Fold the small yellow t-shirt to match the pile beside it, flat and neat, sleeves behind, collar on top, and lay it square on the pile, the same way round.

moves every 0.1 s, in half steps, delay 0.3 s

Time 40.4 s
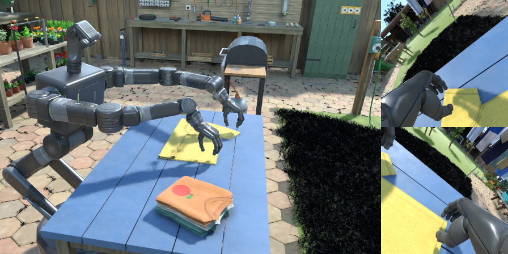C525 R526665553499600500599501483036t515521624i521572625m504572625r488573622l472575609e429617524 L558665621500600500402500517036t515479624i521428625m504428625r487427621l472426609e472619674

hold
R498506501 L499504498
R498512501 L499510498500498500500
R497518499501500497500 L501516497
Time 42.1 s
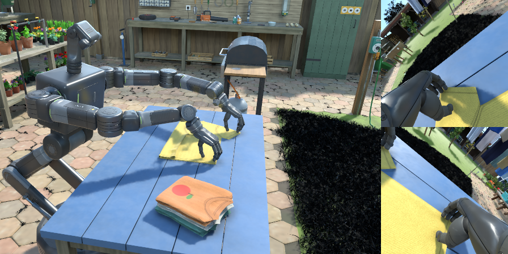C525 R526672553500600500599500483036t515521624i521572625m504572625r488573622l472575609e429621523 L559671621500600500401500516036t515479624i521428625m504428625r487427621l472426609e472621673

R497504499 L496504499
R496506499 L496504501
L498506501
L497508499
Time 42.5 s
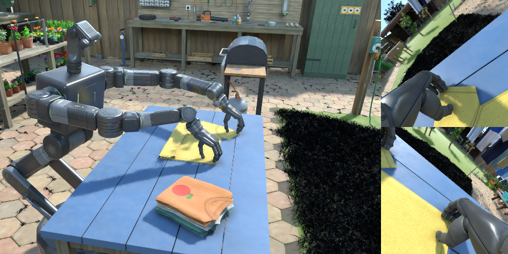C525 R527673553501600500599500483036t515521624i521572625m504572625r488573622l472575609e429622524 L559673620500600500401500517036t515479624i521428625m504428625r487427621l472426609e472622673

R497506499
Rt500500501i500501500 Lt500497499r500505500l500504500
Lt501492499i500503500m500501500
Lt501489499i500504500m500502500
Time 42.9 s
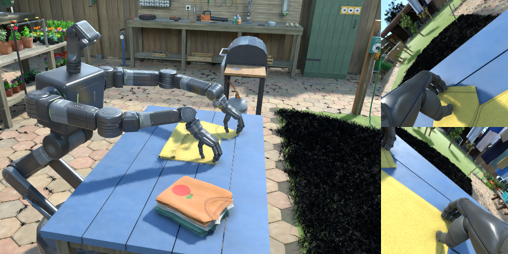C525 R526673553501600500599499483035t515522624i521572625m504572625r488573622l472575609e429622524 L559673620500600500401500517036t515479624i521428625m504428625r487427621l472426609e472622673

Lt501491499i500505500
Lt500495499m500502500r500502500l500502500
Rm500499500 Lt500499500m500502500r500503500l500503500
Lt499501500r500503500l500504500
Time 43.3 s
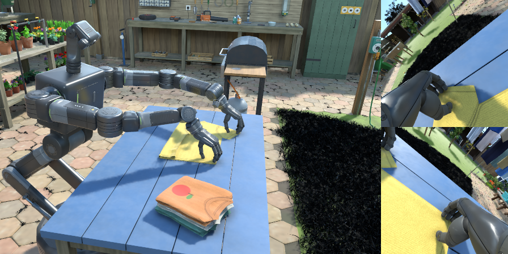C525 R526673553501600501599500483035t515522625i521572625m504572625r488573622l472575609e429622524 L559673620501600500401501516029t516473623i521429625m504429625r487432621l472429609e472622672

Lt499502501i500501500
R496506499t500506500i500495500m500495500r500494500l500495500 Lt500494499i500505499m500503500
R493506498 L492506503t502480493i500512497m500507498r500501500
R491506499t500506500m500495500r500494500l500495500 L489506504t504466485i500520494m500511497r500502500l500501500
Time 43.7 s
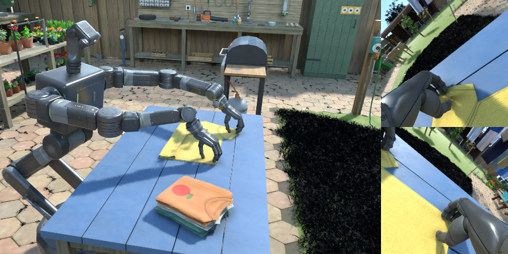C525 R526673553500600501599500483035t515522625i521572625m504572625r488573622l472575609e429622524 L560673620501600499401501517023t516469623i520431625m504431625r487435621l472432609e472622672

R489506499t500507499i500495500m500495500r500494500l500495500 L488506502t504469484i500518494m500511497r500503500l500502500
R489504499m500495500r500494500l500495500 L487504500t503478488i499515495m500508498r500503500l500504500
R489504499t500506500i500495500m500495500r500494500l500495500 L487504500t503480489i499518494m501507498r500504500l500504500
R491504499i500495500m500495500r500494499l500495500 L488506502t503480489i499519493m501507498r500504500l500504500
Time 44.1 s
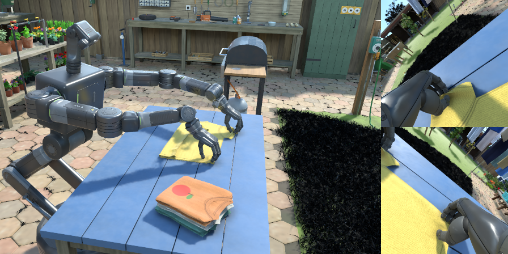C525 R526673553500600501599500483027t515525625i521568625m504567625r488567622l472570609e429622523 L559674621501600500401501517000t517454619i521441623m504438623r487436621l472434609e472622673

R489504499t500504500i500495500m500495500r500494499l500495500 L489506504t504479488i500520492m501508498r500504500l500504500
R489506499t500505500i500495500m500495500r500494500l500495500 L488506502t503478487i499521492m500509497r500504500l500504500
R489506499t500505500i500495500m500495500l500495500 L488506502t503478487
R491504499t500504500i500495500m500495500r500495500l500495500 L489508499i498522491m500509496r500502500l501502500
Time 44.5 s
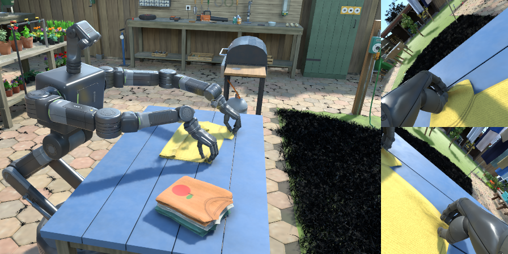C525 R524673553501600500599500483015t515531625i521562625m504561625r488559622l472564609e428622521 L557674621501600499401501517000t517450618i521439624m504442623r487441621l472439609e471622675

R493506498t500504500i500494500m500495500r500495500l501495500 L492508501t504477486i499523491r500502500l501502500
R493506498t500505500i500494500m500495500r500495500l501495500 L492508501t503476485m501509496
Rt500505500i500494499m500495500r500496500l500495500 Lm500508497r500502500l500502500
Rt500506500i500493498m500494500l500495500 Li493521491m500508497r500502500
